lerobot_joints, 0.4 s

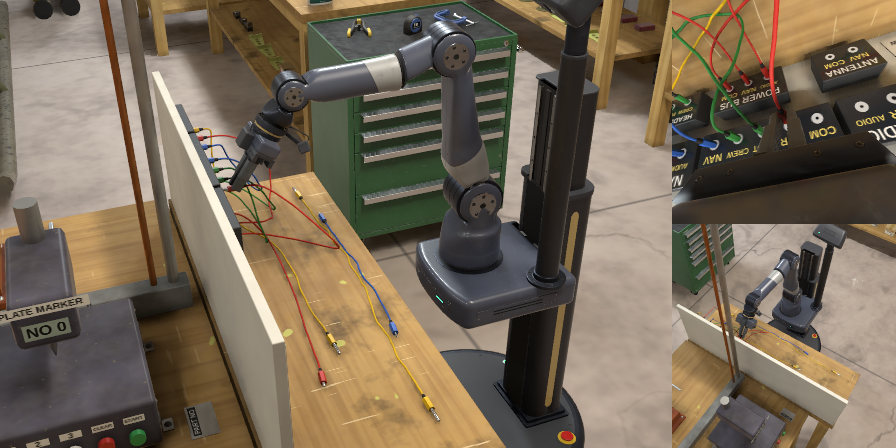R joints 5 17 76 4 52 -6, 599 -31 207, 58 1 -82, -1 100 1, 11. Torso joints 426. Base. Camera 890 1478 1051, -27 -80 -53, -94 33 -3
{"j1.pos": 4.7, "j2.pos": 16.9, "j3.pos": 76.1, "j4.pos": 4.2, "j5.pos": 52.0, "j6.pos": -6.3, "grip.pos": 10, "t1.pos": 425.7, "forward.pos": 0.0, "left.pos": 0.0, "turn_left.pos": 0.0}

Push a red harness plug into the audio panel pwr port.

{"j1.pos": 4.5, "j2.pos": 17.3, "j3.pos": 75.8, "j4.pos": 3.7, "j5.pos": 51.9, "j6.pos": -5.6, "grip.pos": 0, "t1.pos": 425.7, "forward.pos": 0.0, "left.pos": 0.0, "turn_left.pos": 0.0}
